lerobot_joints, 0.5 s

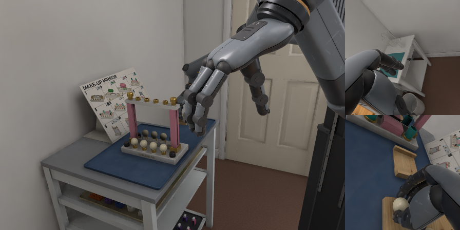R joints -17 49 13 51 105 -53 -89, 245 -650 826, 0 0 -100, 95 30 0, 20, tips 17 31 123, 25 68 124, 6 66 124, -13 40 63. L joints 5 1 -12 140 -7 -109 10, 453 203 1198, 0 0 -100, -100 0 0, 96, tips 17 13 122, 29 -106 123, 6 -107 125, -18 -107 121. Torso joints 867. Camera 627 521 1346, -24 -89 -38, -96 28 -4
{"right_j1.pos": -17.4, "right_j2.pos": 49.5, "right_j3.pos": 12.8, "right_j4.pos": 51.1, "right_j5.pos": 105.4, "right_j6.pos": -52.9, "right_j7.pos": -89.2, "right_grip.pos": 20, "right_thumb_x.pos": 16.5, "right_thumb_y.pos": 30.8, "right_thumb_z.pos": 122.8, "right_index_x.pos": 25.4, "right_index_y.pos": 67.6, "right_index_z.pos": 124.2, "right_middle_x.pos": 5.6, "right_middle_y.pos": 66.0, "right_middle_z.pos": 124.0, "right_ring_x.pos": -13.2, "right_ring_y.pos": 40.4, "right_ring_z.pos": 62.6, "left_j1.pos": 5.4, "left_j2.pos": 0.5, "left_j3.pos": -12.0, "left_j4.pos": 139.8, "left_j5.pos": -7.1, "left_j6.pos": -108.6, "left_j7.pos": 9.6, "left_grip.pos": 100, "left_thumb_x.pos": 16.9, "left_thumb_y.pos": 12.7, "left_thumb_z.pos": 122.0, "left_index_x.pos": 29.1, "left_index_y.pos": -106.0, "left_index_z.pos": 123.5, "left_middle_x.pos": 5.6, "left_middle_y.pos": -106.9, "left_middle_z.pos": 124.6, "left_ring_x.pos": -18.0, "left_ring_y.pos": -107.0, "left_ring_z.pos": 121.0, "t1.pos": 867.4}

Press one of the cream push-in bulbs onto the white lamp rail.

{"right_j1.pos": -27.2, "right_j2.pos": 54.8, "right_j3.pos": 13.1, "right_j4.pos": 67.5, "right_j5.pos": 107.4, "right_j6.pos": -50.4, "right_j7.pos": -79.6, "right_grip.pos": 5, "right_thumb_x.pos": 21.8, "right_thumb_y.pos": 66.7, "right_thumb_z.pos": 104.9, "right_index_x.pos": 23.4, "right_index_y.pos": 46.6, "right_index_z.pos": 117.2, "right_middle_x.pos": 5.6, "right_middle_y.pos": 46.0, "right_middle_z.pos": 115.0, "right_ring_x.pos": -13.2, "right_ring_y.pos": 40.8, "right_ring_z.pos": 58.2, "left_j1.pos": 5.4, "left_j2.pos": 0.5, "left_j3.pos": -11.9, "left_j4.pos": 139.8, "left_j5.pos": -7.1, "left_j6.pos": -108.5, "left_j7.pos": 9.5, "left_grip.pos": 100, "left_thumb_x.pos": 16.9, "left_thumb_y.pos": 12.7, "left_thumb_z.pos": 122.0, "left_index_x.pos": 29.1, "left_index_y.pos": -106.0, "left_index_z.pos": 123.5, "left_middle_x.pos": 5.6, "left_middle_y.pos": -106.9, "left_middle_z.pos": 124.6, "left_ring_x.pos": -18.0, "left_ring_y.pos": -107.0, "left_ring_z.pos": 121.0, "t1.pos": 867.7}
